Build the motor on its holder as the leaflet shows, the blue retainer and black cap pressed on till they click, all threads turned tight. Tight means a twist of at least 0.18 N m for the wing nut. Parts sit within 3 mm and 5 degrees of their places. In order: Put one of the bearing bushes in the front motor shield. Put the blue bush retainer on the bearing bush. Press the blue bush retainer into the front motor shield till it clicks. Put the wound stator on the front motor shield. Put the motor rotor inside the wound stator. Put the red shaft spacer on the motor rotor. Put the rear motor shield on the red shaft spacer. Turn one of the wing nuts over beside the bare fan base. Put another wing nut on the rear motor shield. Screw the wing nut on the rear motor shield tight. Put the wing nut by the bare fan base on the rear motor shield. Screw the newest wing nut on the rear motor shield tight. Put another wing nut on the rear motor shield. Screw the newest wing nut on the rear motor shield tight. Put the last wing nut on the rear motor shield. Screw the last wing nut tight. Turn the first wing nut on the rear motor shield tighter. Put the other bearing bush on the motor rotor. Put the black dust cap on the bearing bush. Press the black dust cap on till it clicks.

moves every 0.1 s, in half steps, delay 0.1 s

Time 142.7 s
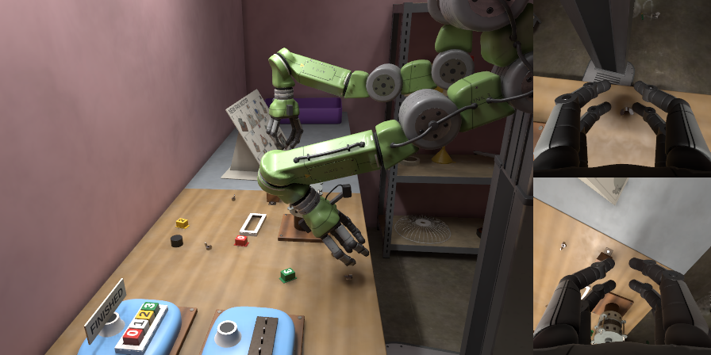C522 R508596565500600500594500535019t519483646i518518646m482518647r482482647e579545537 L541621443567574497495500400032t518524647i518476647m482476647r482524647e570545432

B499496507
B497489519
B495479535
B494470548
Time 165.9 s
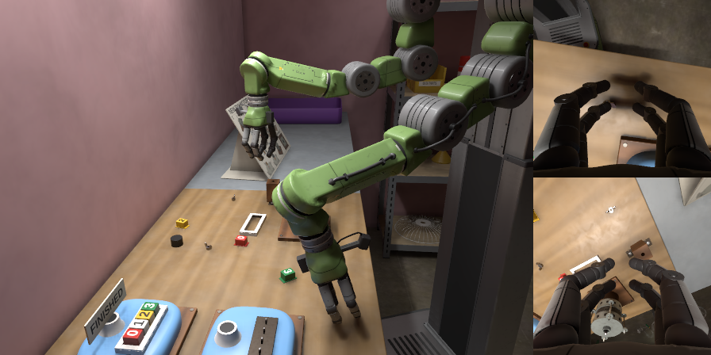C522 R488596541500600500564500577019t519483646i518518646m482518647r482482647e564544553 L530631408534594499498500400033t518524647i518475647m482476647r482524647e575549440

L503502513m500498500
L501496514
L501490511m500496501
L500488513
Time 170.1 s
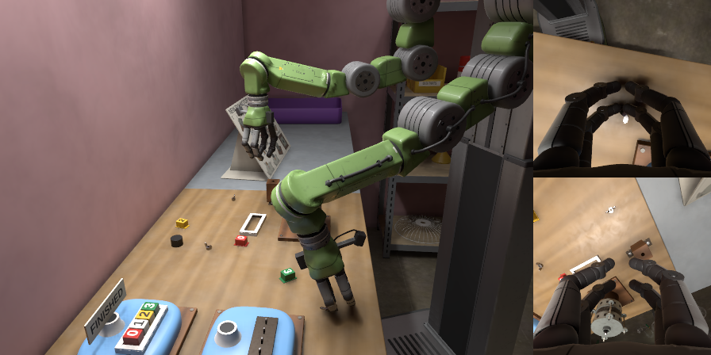C522 R488596541500600500564500577019t519483646i518518646m482518647r482482647e564544553 L529633416535594501501501400004t518511645i518491644m482491644r482509644e576550443

hold
L502482501499500502500
L502468501499502502500t500502500i500497500m500497500r500503500
L502466501499512502500t500507500i500493500m500493500r500507500
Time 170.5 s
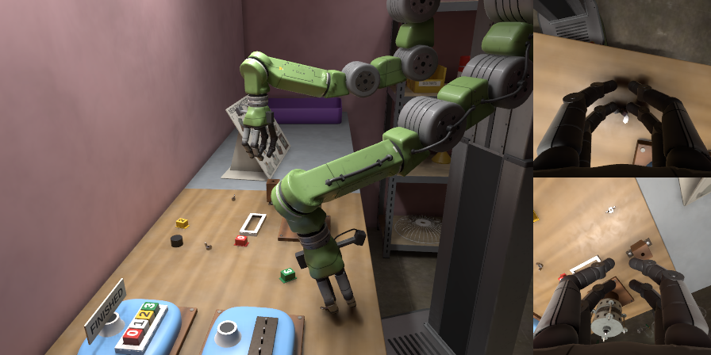C522 R488596541500600500564500577019t519483646i518518646m482518647r482482647e564544553 L529632416534594501501500400014t518515646i518485647m482485647r482515647e577550443

L500474500500526503500r500507500
L497484500501544506500
L494494501501560506500t500501500
L492500501502570507500
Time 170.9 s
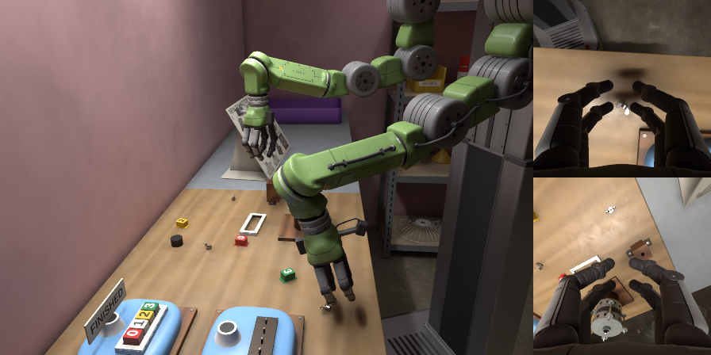C522 R488596541500600500564500577019t519483646i518518646m482518647r482482647e564544553 L529627416531595495483500401027t518522646i518479647m482479647r482521647e580549446

L492500501502574507500
L493498499505576507500
L494498498506576505500
L494500498506576505500
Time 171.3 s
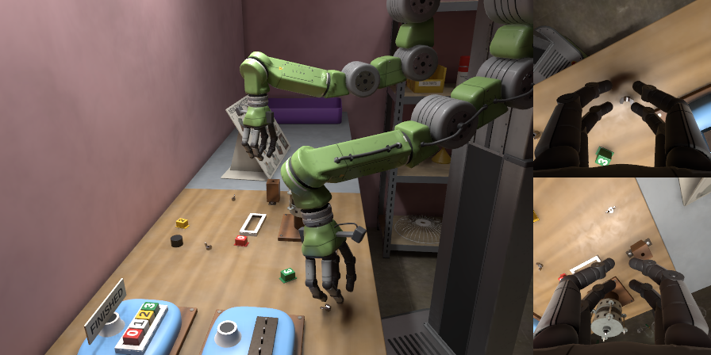C522 R488596541500600500564500577019t519483646i518518646m482518647r482482647e564544553 L526627416521596483436500423028t518522646i518478647m482478647r482522647e586551450

L493500499506576505500
L493500496506574505500
L493498496507574504500
L493500496509576502500
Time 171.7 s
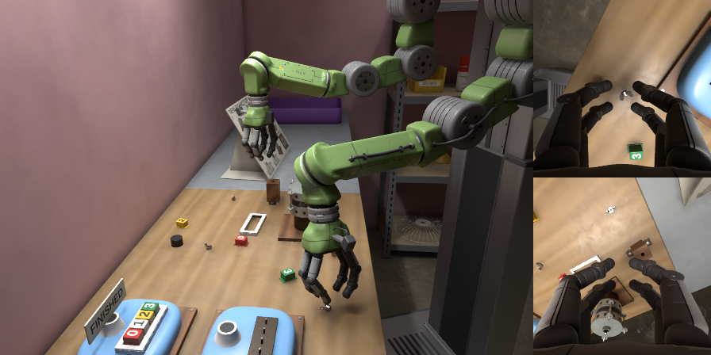C522 R488596541500600500564500577019t519483646i518518646m482518647r482482647e564544553 L524627415507598480405500468028t518522646i518478647m482478647r482522647e592552452

L491498495509576502500
L493500496508576499500
L493498496507576498500
L491500498508576496500
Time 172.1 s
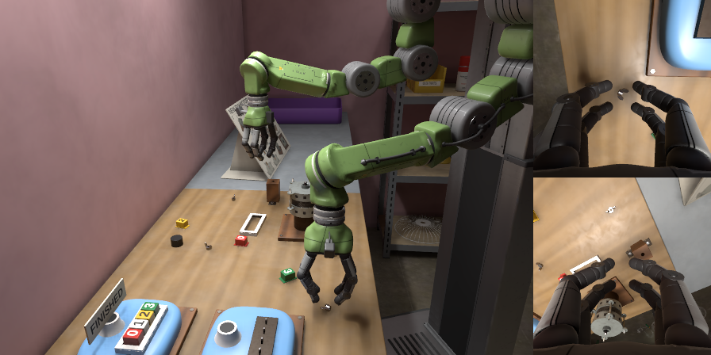C522 R488596541500600500564500577019t519483646i518518646m482518647r482482647e564544553 L522627414497599484401500515028t518522646i518478647m482478647r482522647e595552451

L491500495508576496500
L491498495507576495500
L491498498505574494500
L491498498504566495500
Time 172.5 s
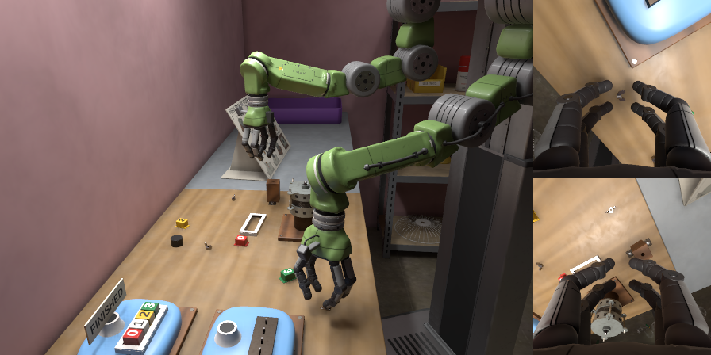C522 R488596541500600500564500577019t519483646i518518646m482518647r482482647e564544553 L519627414494600493428500570028t518522646i518478647m482478647r482522647e593550449

L494500498503554497500
L496508499503536497500
L500516500501520498500
L502512501500508500500
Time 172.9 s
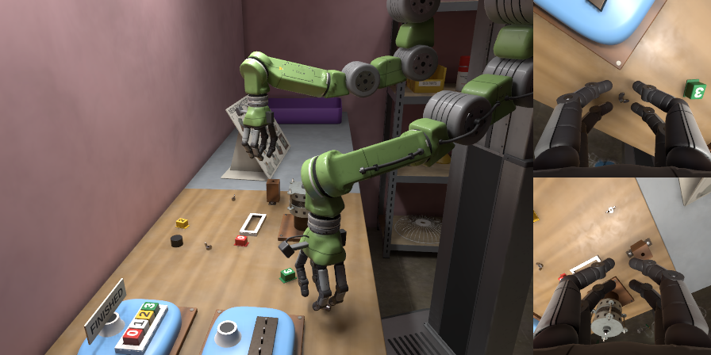C522 R488596541500600500564500577019t519483646i518518646m482518647r482482647e564544553 L518628413495600498461500592028t518522646i518478647m482478647r482522647e589548446

hold
hold
L503498500500500500500
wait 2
L500510500
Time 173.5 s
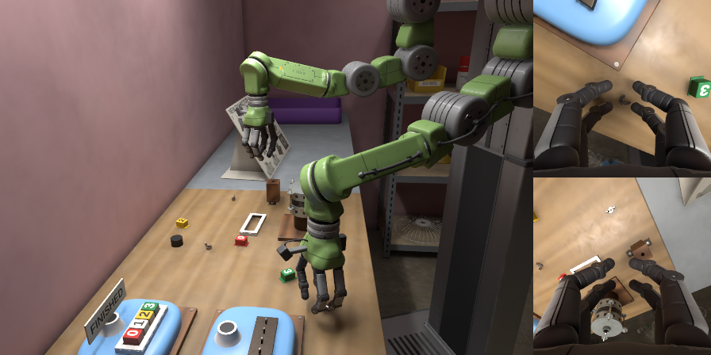C522 R488596541500600500564500577019t519483646i518518646m482518647r482482647e564544553 L518630413496600498464500593028t518522646i518478647m482478647r482522647e589549446

L500522500
L500526500
L500522500
L500512500
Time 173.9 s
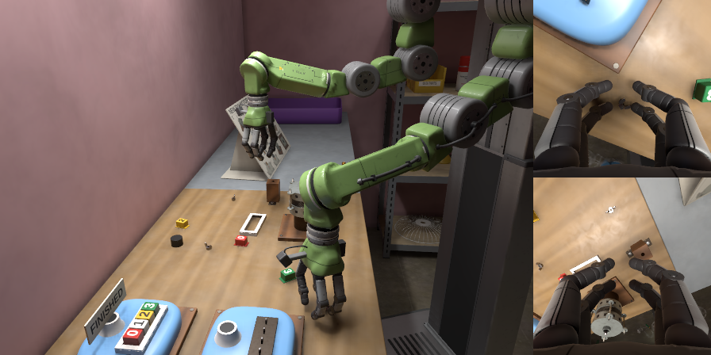C522 R488596541500600500564500577019t519483646i518518646m482518647r482482647e564544553 L517634413496600498464500593028t518522646i518478647m482478647r482522647e588550445

L502504501499502502500
hold
hold
Lt500497500i500503500m500503500r500497500
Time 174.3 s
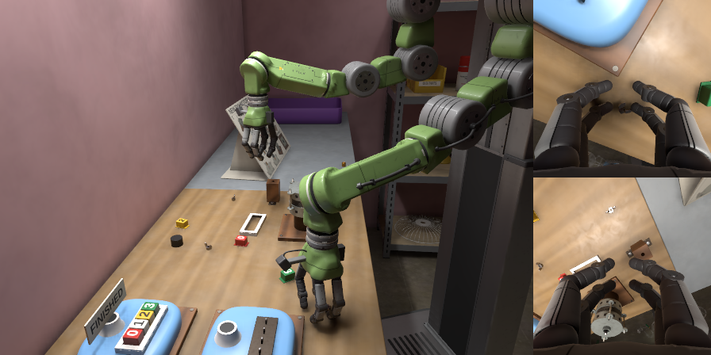C522 R488596541500600500564500577019t519483646i518518646m482518647r482482647e564544553 L517635413495600498465500594028t518522646i518478647m482478647r482522647e587550445

L503500500t500495500i500505500m500505500r500495500
Li500505500m500505500
Lt500495500i500505500m500505500r500495500
Lt500495500i500505500m500505500r500495500
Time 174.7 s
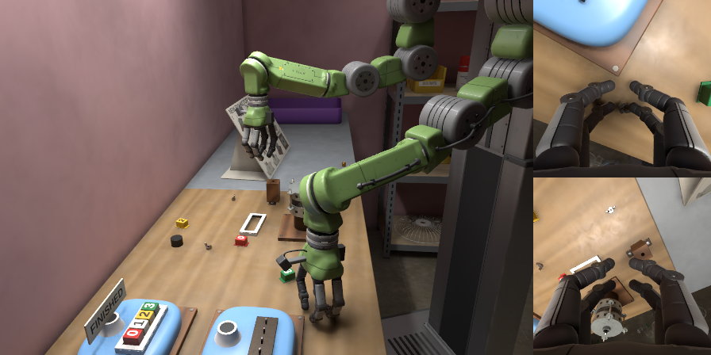C522 R488596541500600500564500577019t519483646i518518646m482518647r482482647e564544553 L517635413495600498465500594019t518517646i518483647m482482647r482518647e587550445

Lt500495500i500505500m500505500r500495500
Lt500495500i500505500m500505500r500495500
Lt500495500i500505500m500505500r500495500
Lt500495500i500506500m500505500r500495500
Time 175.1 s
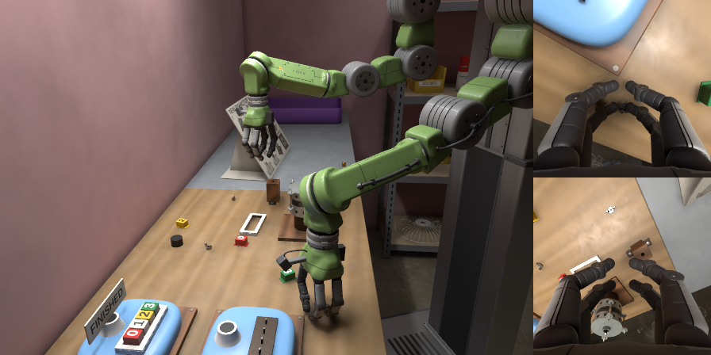C522 R488596541500600500564500577019t519483646i518518646m482518647r482482647e564544553 L517635413495600498465500594007t518511646i518488647m482488647r482513647e587550445

Lt500495500i500506500m500505500r500495500
Lt500497500i500503499m500502499r500499499
Lt500498498i500505497m500507497r500494497
L502502501t500497498i500506497m500508497r500493497
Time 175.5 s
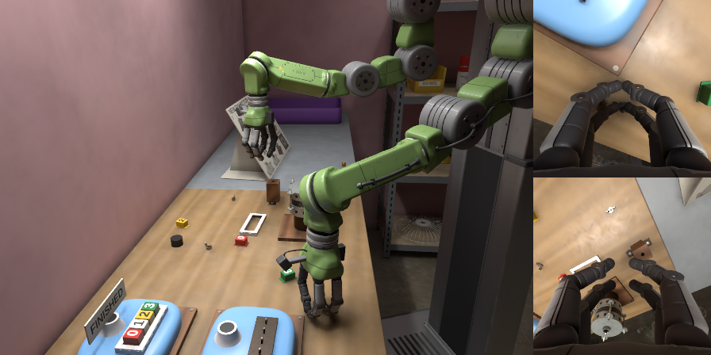C522 R488596541500600500564500577019t519483646i518518646m482518647r482482647e564544553 L517635413495600498465500594000t518507647i518493647m482489647r482511647e587550445

Lm500507497
Lt500499499i500503499m500505498r500495498
L502496501r500495498
L502490501
L500482500
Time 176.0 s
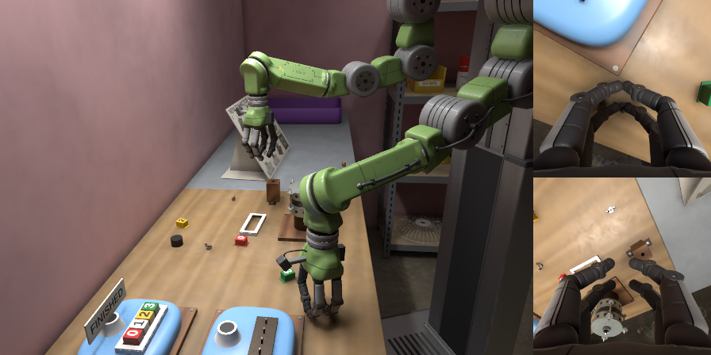C522 R488596541500600500564500577019t519483646i518518646m482518647r482482647e564544553 L517635413495600498465500594000t518507646i518494646m482490647r482510646e587550445

L501478498500498503500
L503476500498496506500
L506478502495494509500
L507480504492492516500
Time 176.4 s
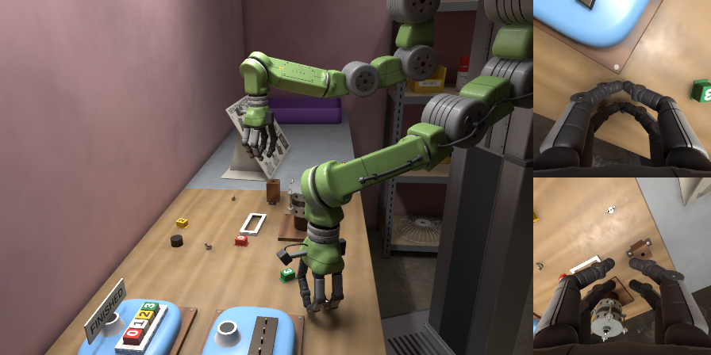C522 R488596541500600500564500577019t519483646i518518646m482518647r482482647e564544553 L517632413493600497464500593000t518507646i518494646m482490647r482510646e589550446

L507482504489490522500
L507486504487488525500
L507488504484486529500
L509492505486484530500
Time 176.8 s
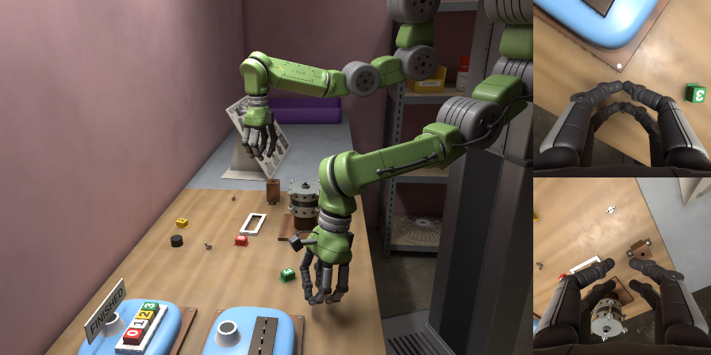C522 R488596541500600500564500577019t519483646i518518646m482518647r482482647e564544553 L518628413480597489457501590000t518507646i518494646m482490647r482510646e600553451

L509494505485484531500
L509496505485484531500
L509498505485484531500
L509498505486484530500
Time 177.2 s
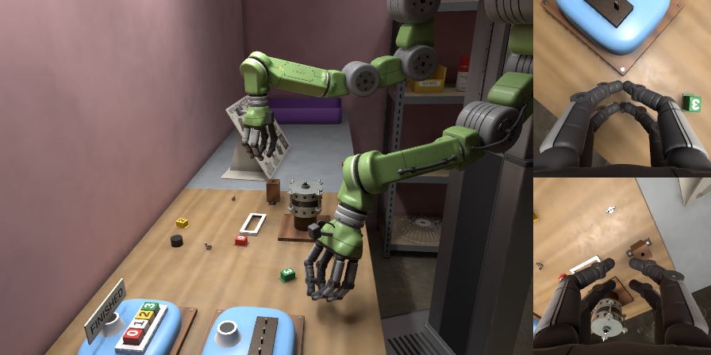C522 R488596541500600500564500577019t519483646i518518646m482518647r482482647e564544553 L519626414462589475447500585000t518507646i518494646m482490647r482510646e613557458

L511498506484484529500
L511498506483484530500
L511500506485486531500
L511500506485486531500
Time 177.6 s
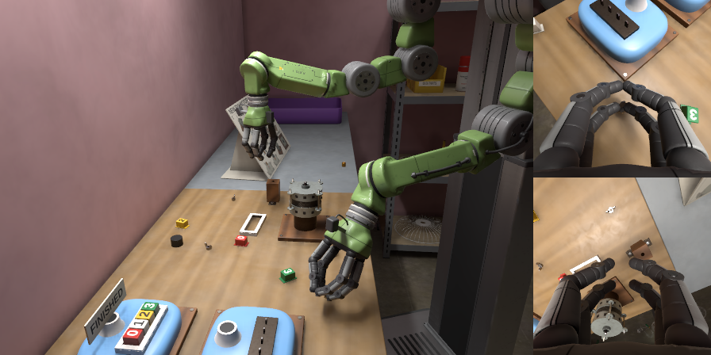C522 R488596541500600500564500577019t519483646i518518646m482518647r482482647e564544553 L520626414448576461437497578000t518507646i518494646m482490647r482510646e624561462

L511500506485484531500
L508500506485484531500
L508502506485484531500
L508504506485484531500
